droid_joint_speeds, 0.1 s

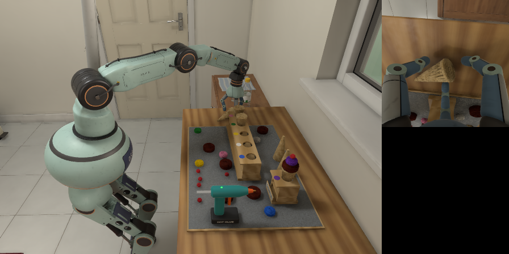R joints -31 71 36 -5 71 61, 553 355 780, -8 -5 -100, 88 -47 -5, 71, tips 0 -43 147, 38 22 147, -37 22 147. Torso joints 259. Base. Camera 305 -843 1487, 1 83 -56, 100 -3 -3

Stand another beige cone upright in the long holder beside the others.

[0.00, 0.01, -0.02, 0.00, 0.01, 0.00, 0.50, 0.000, 0.000, 0.000, 0.000, 0.000, 0.000, 0.000, 0.000, 0.000, 0.000, 0.000, 0.000, 0.00]
